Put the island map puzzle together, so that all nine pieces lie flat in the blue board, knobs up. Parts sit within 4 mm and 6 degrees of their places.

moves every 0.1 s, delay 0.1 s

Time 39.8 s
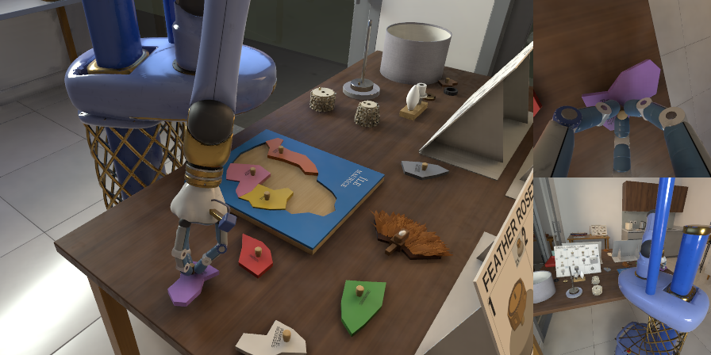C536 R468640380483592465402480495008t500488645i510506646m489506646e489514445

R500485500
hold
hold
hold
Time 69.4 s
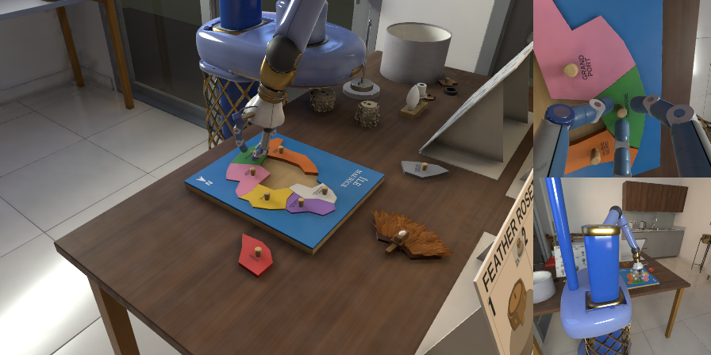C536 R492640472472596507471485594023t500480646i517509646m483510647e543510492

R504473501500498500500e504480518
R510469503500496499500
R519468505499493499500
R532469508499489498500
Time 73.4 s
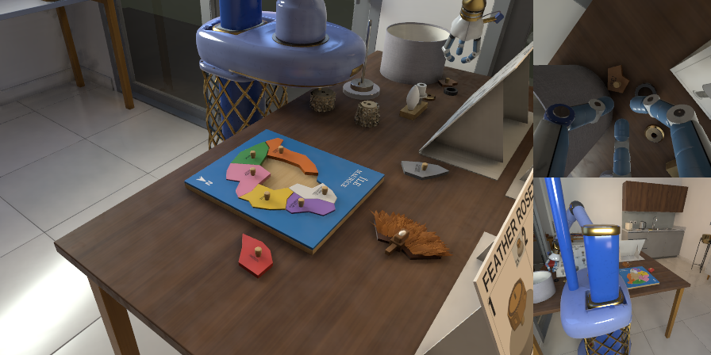C536 R648625580512592537470539413023t500480646i517510646m483510647e588507541

R502526510501497499500
R501519504
R500512501
hold
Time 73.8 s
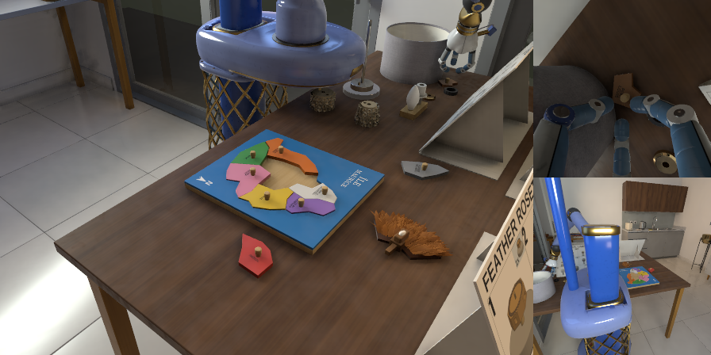C536 R649636586510592539475540412023t500480646i517510646m483510647e595516542

R500501499
hold
R500500500
R499502503
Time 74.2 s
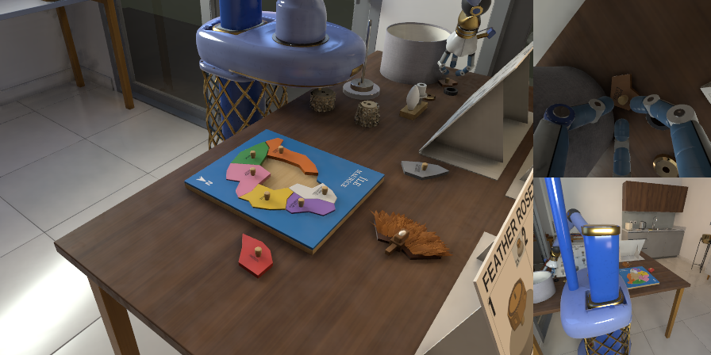C536 R649637586511592539475540412023t500480646i517510646m483510647e595517542

R498506508500502500500
R499509510500503500500
R499511506
R500513502
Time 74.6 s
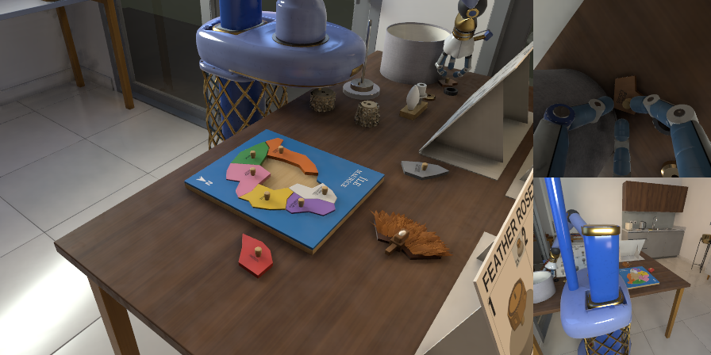C536 R649640589512592539473540413023t500480646i517510646m483510647e596518544

R500514500
R500512500t500505500i496498500m505497499
R499509500
R500506500i496498500m505497500
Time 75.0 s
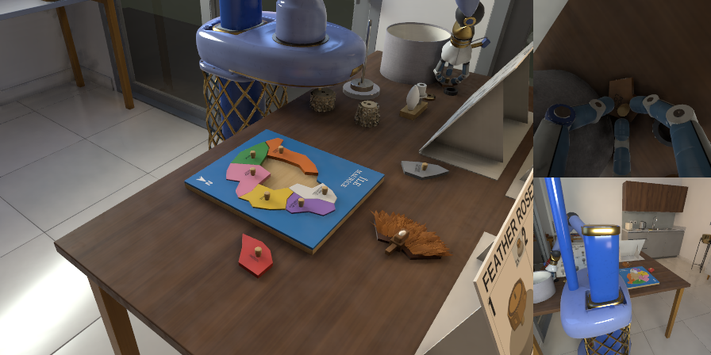C536 R649645589511592539473540413022t500481646i516509646m483509647e598522544

R500504500t500505500i496498500m504498500
R500502500t500505500i496498500m504498500
R500502500t500499500i496498500m500501500
Rt500502499i500501500m501500500
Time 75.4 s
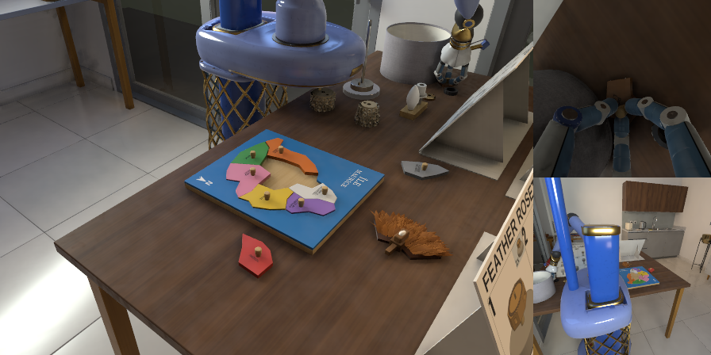C536 R649647589512592539473540413011t500486648i511506647m488506647e599523543

Rt500507497i495498497m506497497
R500500500t500512495i490495495m512495494
R500497500t500514493i486493492m516492491
R500489500
R500479500i486492491
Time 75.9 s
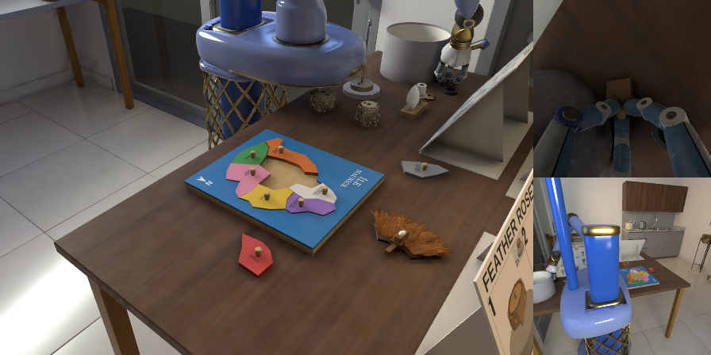C536 R649647589512592539473540413008t500488646i510506646m490506646e599523544

R499473500
R499474500t500511495
R500481500
R500491500
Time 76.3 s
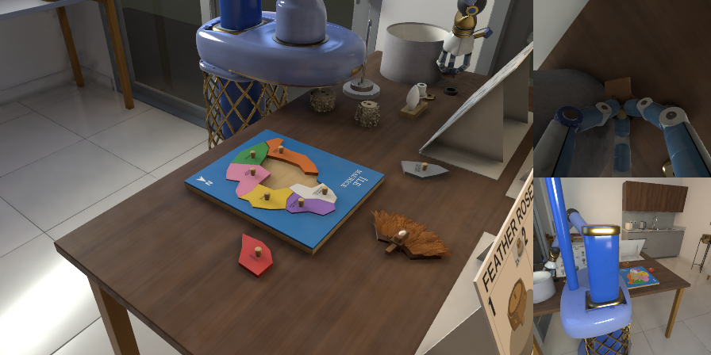C536 R649637589512592538473540413008t500488646i510506646m490506646e595515544

hold
hold
R500494500
R499487499
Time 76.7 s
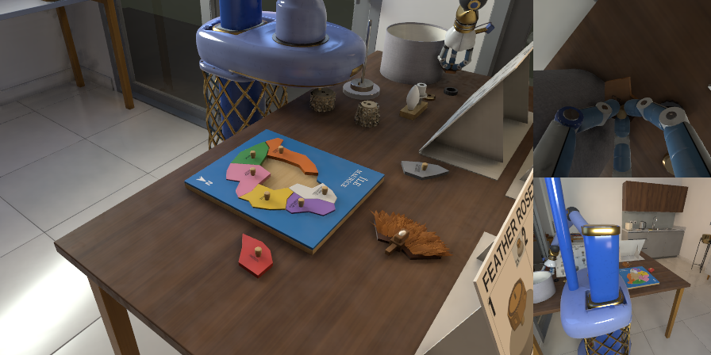C536 R649634589512592539473540413008t500488646i510506646m490506646e594514545

R498478494
R496472488500499500500e484482490
R492470476500496500500e480481483
R488472463500494500500
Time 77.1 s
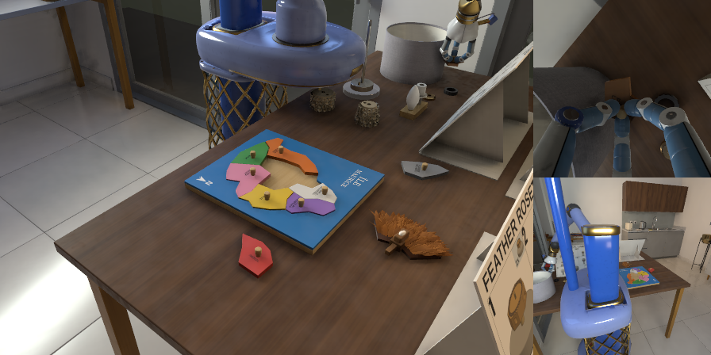C536 R648626587512592539473540412008t500488646i510506646m490506646e589508543

R485479455499493500500
R482487451499493501500
R480494449499492501500
R478498449499492501500
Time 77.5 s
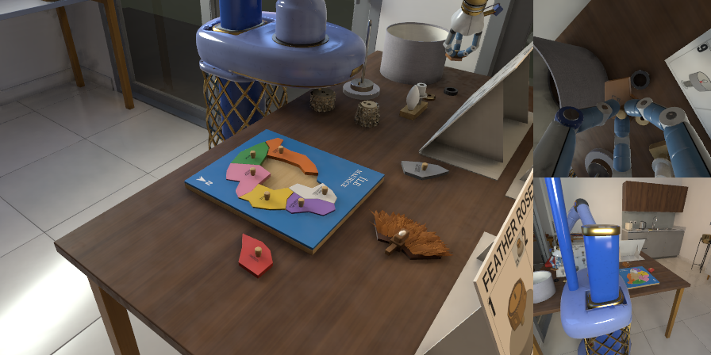C536 R641617569509592538482539410008t500488646i510506646m490506646e580501534

R477500449499492501500
R476500450499492500500
R475501451499492500500e482499477
R474500451499492501500e483499478
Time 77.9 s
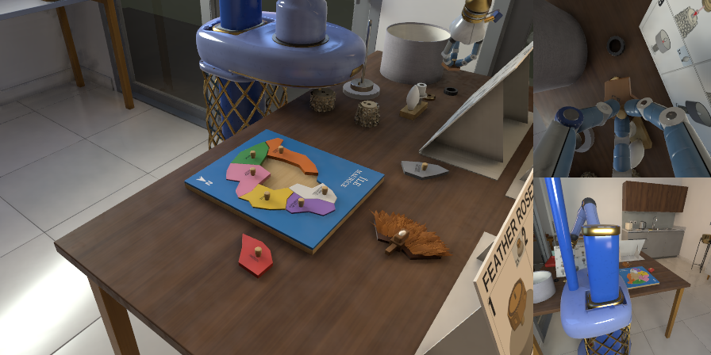C536 R631616548504592538492538408008t500488646i510506646m490506646e572499524

R472500452498492501500e483499481
R471500453498492500500
R470500455499492500500
R469500456499492501500
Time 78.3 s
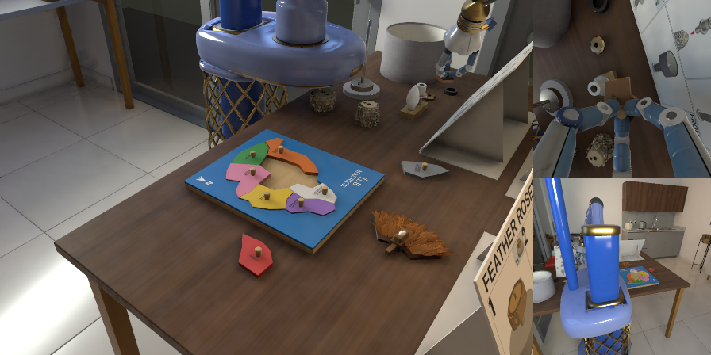C536 R619616527500593536503536407008t500488646i510506646m490506646e564499515

R468501456498492501500
R467500457498492500500
R465500458499492500500
R464500458499492500500
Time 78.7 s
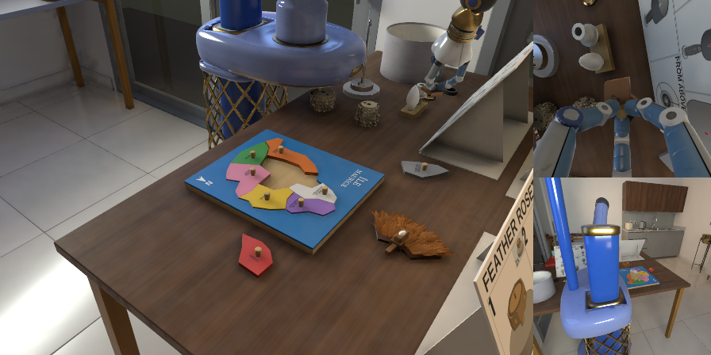C536 R605616508495594535514535407008t500488646i510506646m490506646e557499509

R463500459498492500500
R462500461498492500500e480501488
R461500463499492500500e479502488
R460500463499492500500e481502490
